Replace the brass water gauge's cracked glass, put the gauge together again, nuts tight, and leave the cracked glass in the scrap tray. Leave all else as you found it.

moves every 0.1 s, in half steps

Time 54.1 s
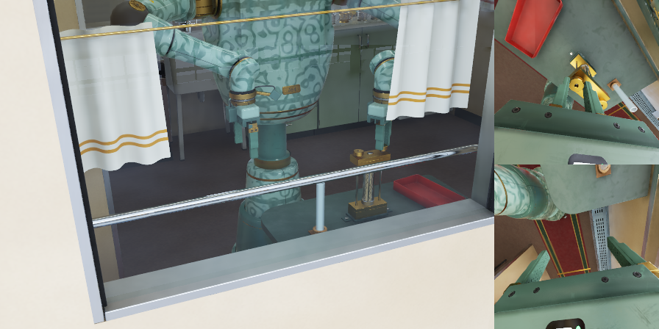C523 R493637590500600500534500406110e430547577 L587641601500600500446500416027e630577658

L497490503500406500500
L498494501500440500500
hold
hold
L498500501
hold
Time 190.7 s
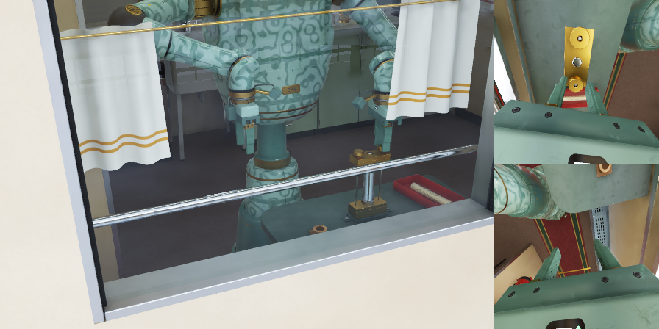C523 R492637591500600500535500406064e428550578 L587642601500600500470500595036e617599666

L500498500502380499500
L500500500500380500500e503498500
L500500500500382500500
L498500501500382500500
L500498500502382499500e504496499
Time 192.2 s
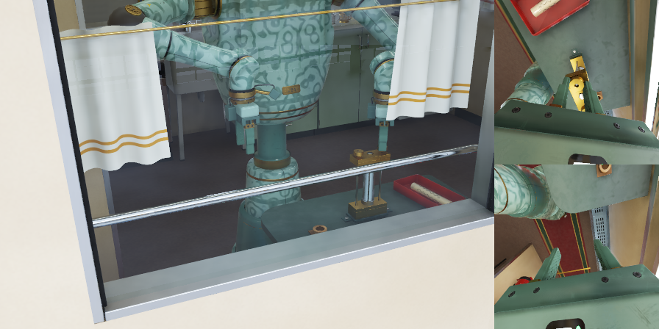C523 R492637591500600500535500406064e428550578 L587642601500600500479500402027e620597665

L500500503500548500500
L500500503498594501500
L500500503498616501500e494506502
L500500503500618500500
L498500501500618500500
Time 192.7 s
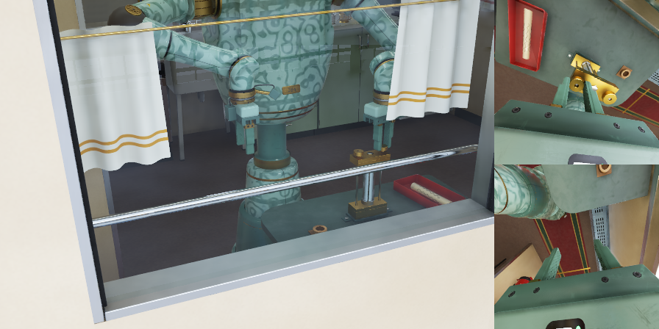C523 R492637591500600500534500406064e428550578 L587642601500600500411500454026e619597665

L498500501498620501500e494506502
L498500501498620501500
L498500501498620501500
L498500501501620502500e494506502
L498500501501620502500
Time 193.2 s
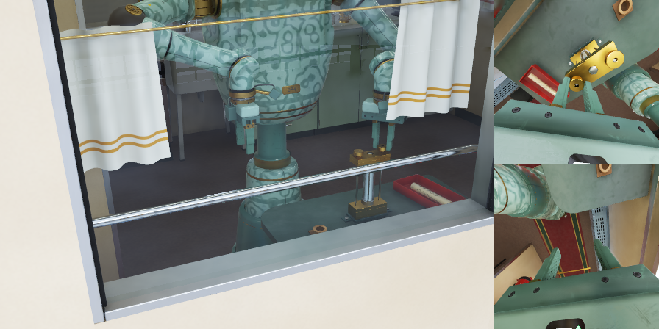C523 R493637591500600500535500406064e428550578 L587642601500600500419500559026e618598665

L498500501501620502500
L498500501500620503500e497506503
L497500503500618503500
L497500503501618502500
L497500503501620502500e494506502
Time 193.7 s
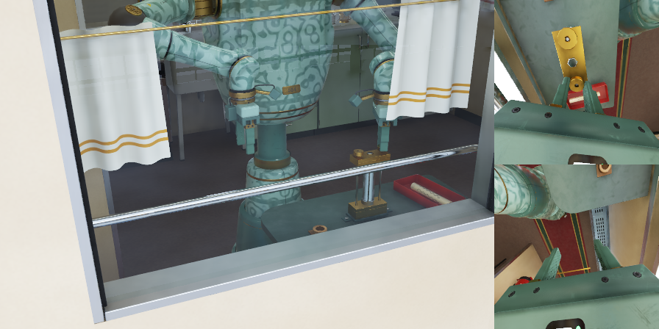C523 R493637591500600500535500406064e428550578 L587642601501600500517500599026e617599665

L497500503500610503500
L498500504500570500500
L498500504500526500500
hold
hold
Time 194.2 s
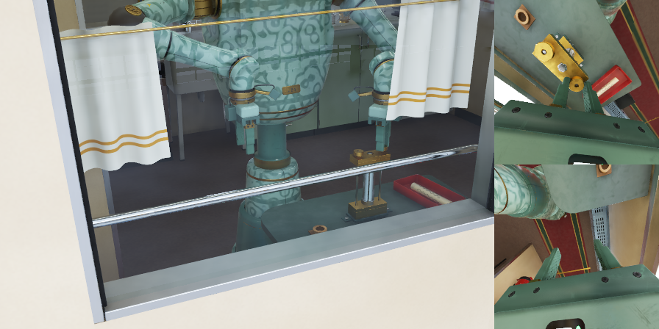C523 R492637591500600500534500406064e428550578 L587642601501600500556500583026e617600666

L498500504501500502510
hold
L500500500500490500500
L500500500500450500500
L500500500500406500500e500500500
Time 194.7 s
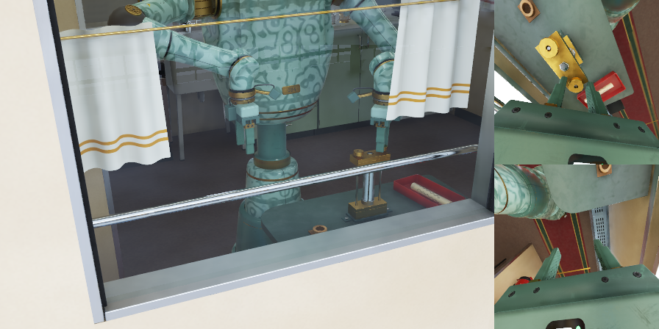C523 R492637591500600500535500406064e428550578 L587643601500600500534500594036e617599666

L500498500500384500500
L500498500502382499500
L501498502502382499500e503496497
L501500502502380499500
L500500500500382500500
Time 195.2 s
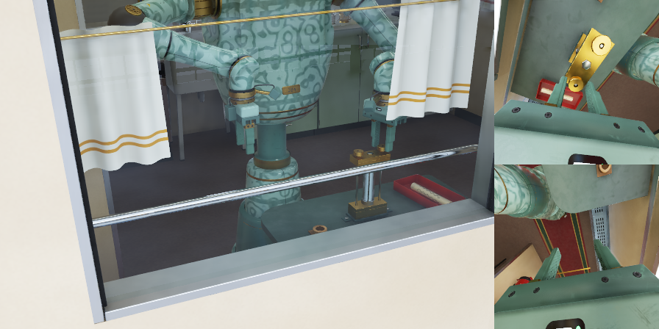C523 R492637591500600500535500406064e428550578 L587643601500600500432499573036e618599666

L500498500499382498500e502498499
L498498501502380499500
L498500501502380499500
L500500500500382500500e503496500
L500500500500382500500
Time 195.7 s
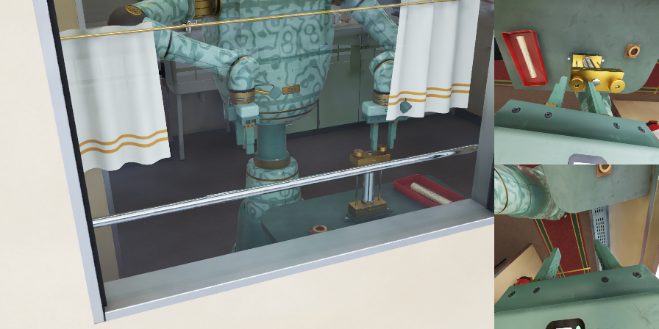C523 R492637591500600500535500406064e428550578 L587643601500600500404500472036e619598665

L498498501500382500500
L500498500502382499500e502498499
L500500500502382499500
L500500500500388500464
L500498500500430500500
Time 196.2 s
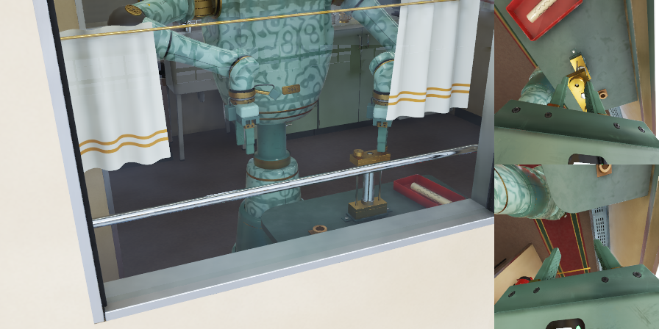C523 R492637591500600500535500406064e428550578 L587643601500600500469500405031e620596665

L501498502500474500500
hold
L501498502500508500500
L501498502500550500500e496506501
L501498502500594500500
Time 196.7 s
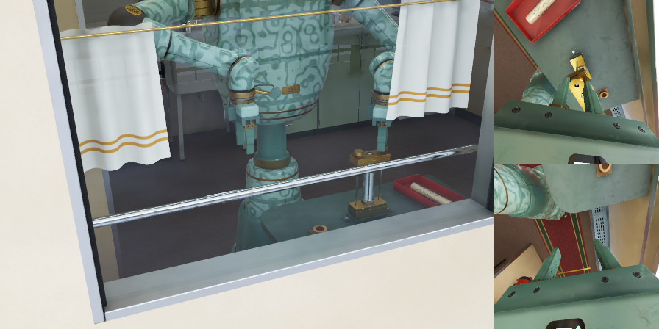C523 R492637591500600500535500406064e428550578 L587643601500600500466500406027e619597665

L501498502498616501500
L501498502498618501500e495504504
L500498500498618501500
L500498500498618501500
L498500501498618501500e497506503
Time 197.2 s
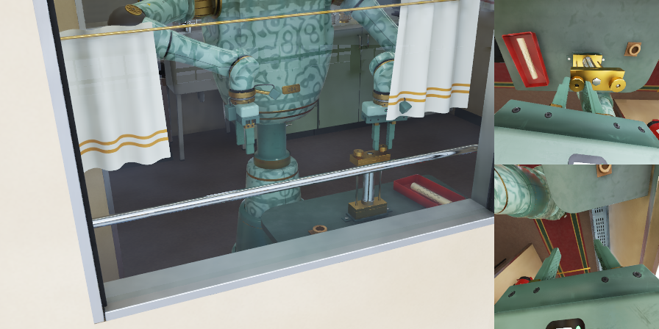C523 R492637591500600500535500406064e428550578 L587643601500600500400500497027e619597665

L498500501500620503500
L498500501500620503500e494506502
L498500501500620503500
L498500501501618502500e496506501
L498500501501620502500
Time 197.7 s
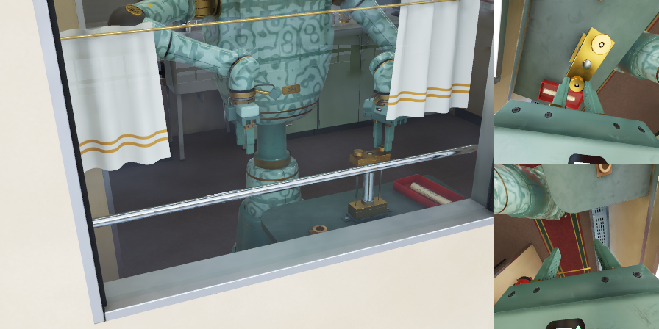C523 R493637591500600500535500406064e428550578 L587643601501600500452500588027e618599666

L497500503501620502500
L497500503501620502500e494504502
L497500503501618502500
L497500503501610502500
L497500503501570502500
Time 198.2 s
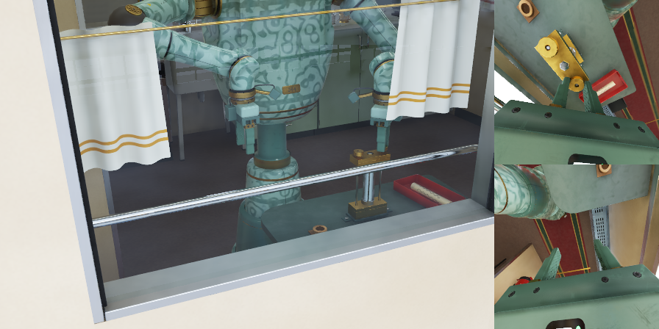C523 R493637591500600500535500406064e428550578 L587643601501600500551500586027e617599666

L497500503501526502500
hold
hold
L498500504501500502510
L498500504501500502509
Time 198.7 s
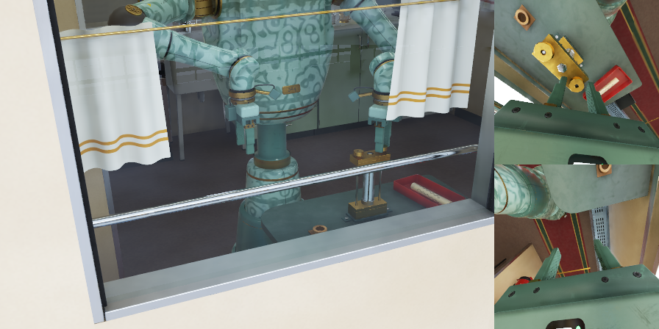C523 R492637591500600500535500406064e428550578 L587643601500600500556500583037e617599666

hold
hold
L500498500500490500500e496506501
L500498500500450500500e497504500
L498500501500406500500
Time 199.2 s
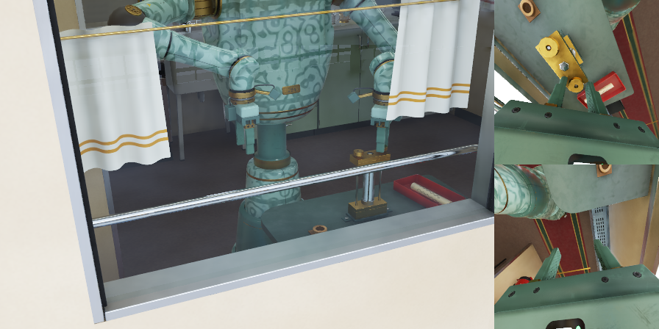C523 R492637591500600500535500406064e428550578 L587643601500600500543500590036e617600666

L500498500502386499500
L498500501502382499500e502498499
L500500500502382499500
L500498500500380500500
L501498502499382498500e503496500
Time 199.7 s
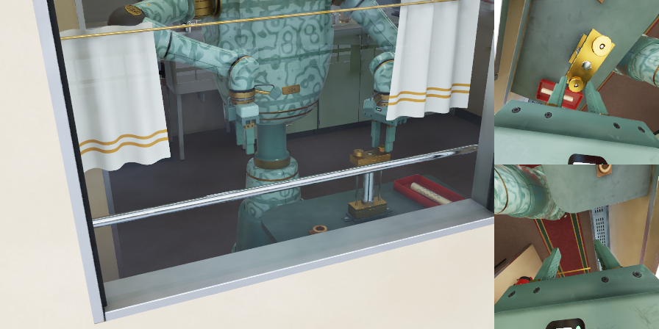C523 R492637591500600500535500406064e428550578 L587643601500600500432500573036e618598665

L500498500502382499500
L498498501502382499500
L500500500500382500500e503498500
L500500500500380500500
L498500501500380500500
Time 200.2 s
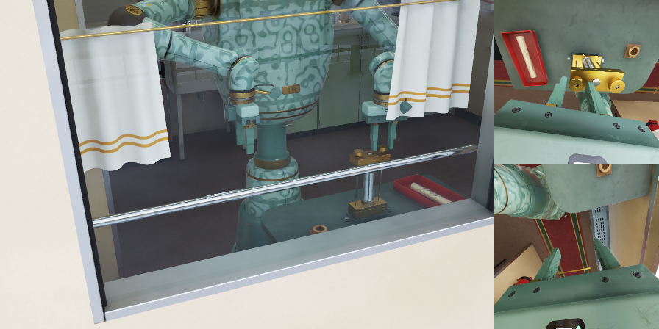C523 R492637591500600500535500406064e428550578 L587643601500600500404500472036e619598665

L498498501500382500500e502498499
L500498500500380500500
L500498500502382499500
L501500502502390499464e502498499
L501500502500430500500
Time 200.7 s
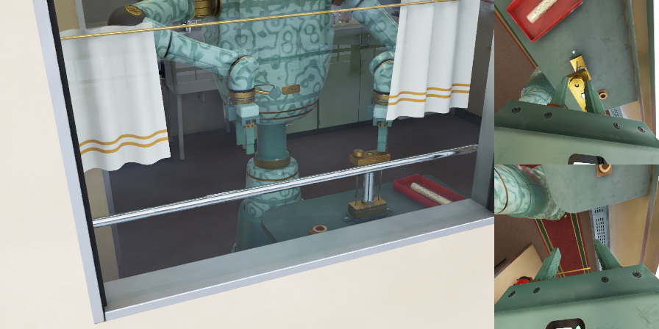C523 R492637591500600500535500406064e428550578 L587643601500600500475500403027e620596665

L498500501500474500500
hold
L500498503500508500500
L500498503500550500500
L500500503498594501500
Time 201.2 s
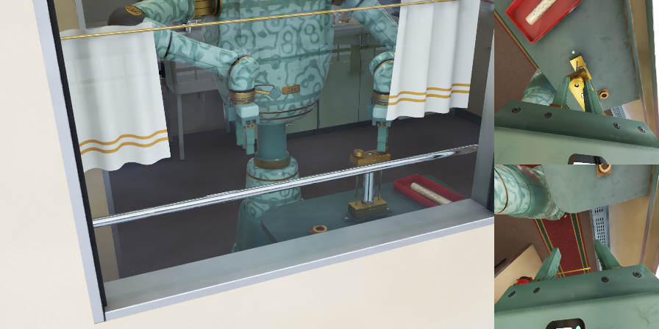C523 R492637591500600500535500406064e428550578 L587643601500600500466500406027e620597665

L500500503498614501500e494506502
L500500503498620501500
L498500501500620500500
L498500501500620500500e496506501
L498500501501620502500
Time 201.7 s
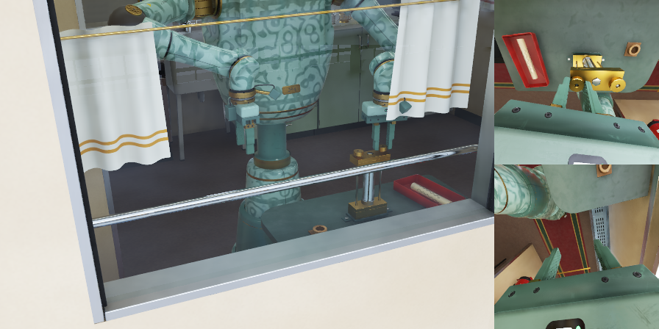C523 R493637591500600500535500406064e428550578 L587643601500600500400500497027e619598665

L498500501500620503500e494506502
L498500501500620503500
L498500501500618503500e494506502
L498500501500618503500
L498500501500618503500
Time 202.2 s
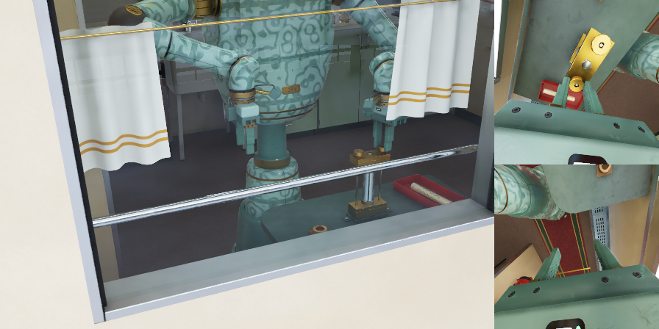C523 R493637591500600500535500406064e428550578 L587643601500600500453500588027e618599666

L497500503501620502500e496506501
L497500503501618502500
L497500503501620502500
L497500503501610502500e494504502
L497500503501570502500
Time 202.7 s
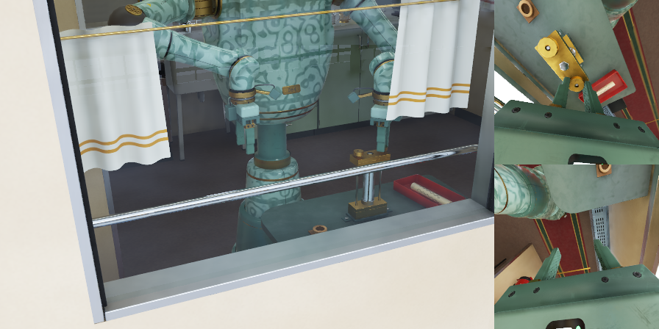C523 R493637591500600500534500406064e428550578 L587643601501600500551500586027e617600666

L498500504501526502500
hold
hold
L498500504500500500510
hold
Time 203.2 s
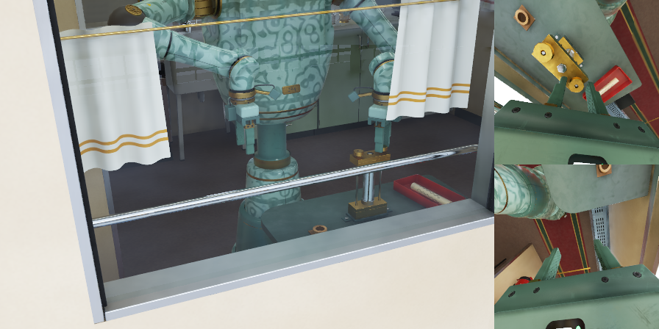C523 R492637591500600500535500406064e428550578 L587643601501600500556500583037e616600666

hold
L500498500
L502498499500492500500
L500498500500450500500
L498500501500406500500
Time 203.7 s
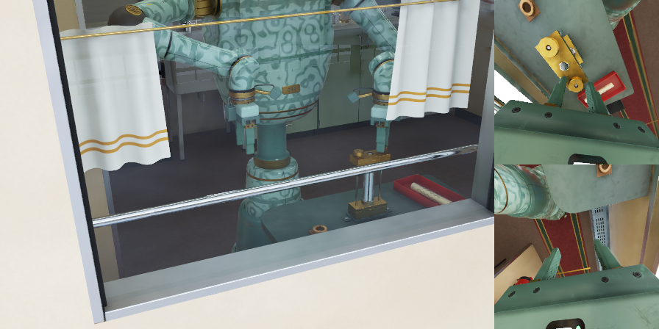C523 R492637591500600500535500406064e428550578 L587643601500600500534500594037e617600666

L498500501500386500500e502498499
L500500500502382499500
L500500500502382499500
L501498502500380500500e503498500
L501498502500380500500
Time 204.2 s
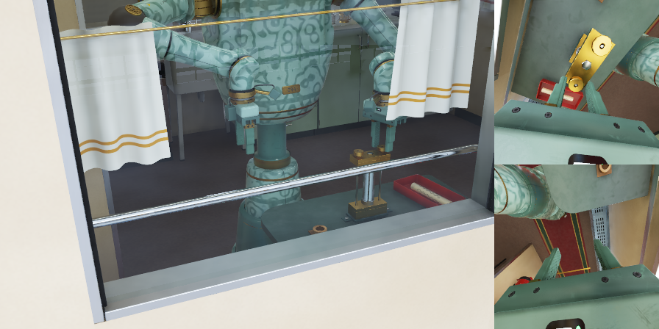C523 R492637591500600500535500406064e428550578 L587643601500600500432500573037e618599666

L500500500500382500500
L500500500500382500500e502498499
L500498500502382499500
L498498501502380499500
L500500500500380500500e503498500
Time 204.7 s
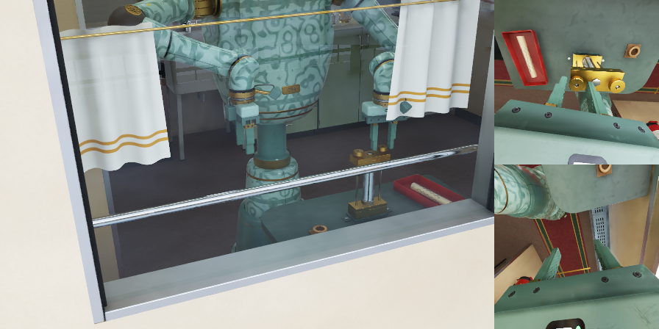C523 R492637591500600500535500406064e428550578 L587643601500600500404500472037e619597665

L500500500500382500500
L498500501500382500500
L498498501500382500500e503498500
L500498500500388500464
L500498500500430500500
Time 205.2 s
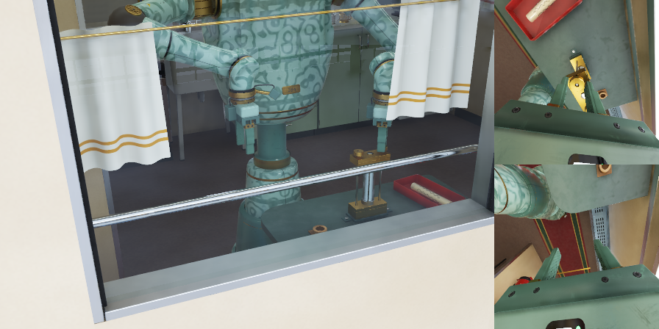C523 R492637591500600500535500406064e428550578 L587643601499600500475500403027e619597665

hold
L501500502502496499500
L501500502502508499500
L501500502500550500500
L501500502500594500500e494506502
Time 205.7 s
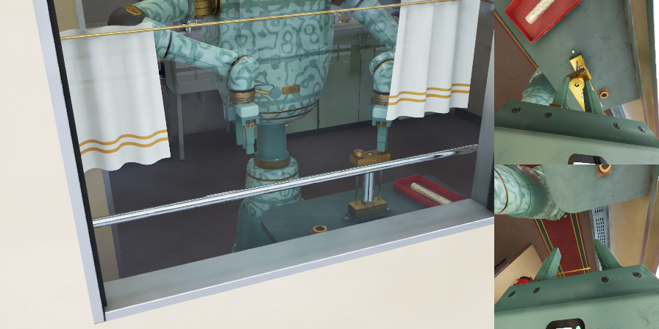C523 R492637591500600500535500406064e428550578 L587643601500600500457500410027e620596665

L501500502500614500500
L501500502498618501500
L500500500498620501500e496506501
L500500500498618501500
L500500500498618501500
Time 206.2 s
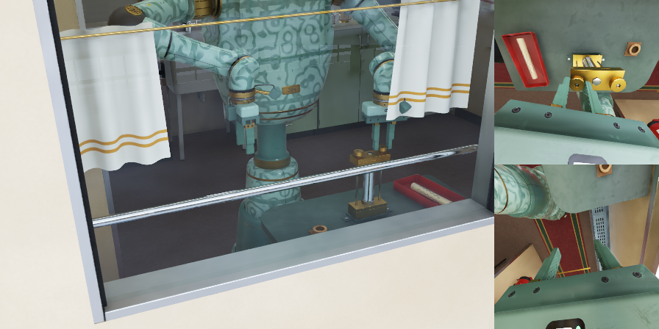C523 R492637591500600500535500406064e428550578 L587643601500600500400500497027e619598665

L500500500500620503500e494506502
L497500500501618502500
L497500500501618502500
L497500500500618503500e496504501
L497500500500620503500
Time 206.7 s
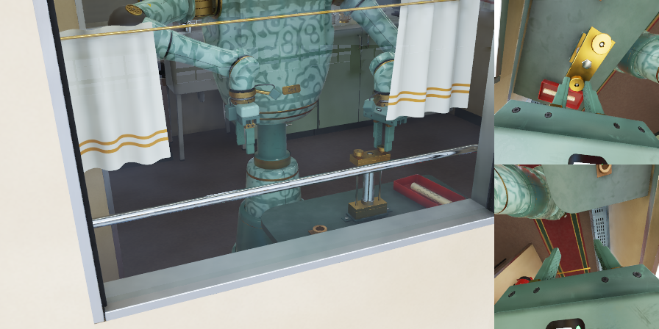C523 R493637591500600500535500406064e428550578 L587643601500600500452500588027e618599666

L496500501500620503500e494506502
L496500501501620502500
L497500503501618502500
L495500504501610502500e494506502
L495500504501570502500
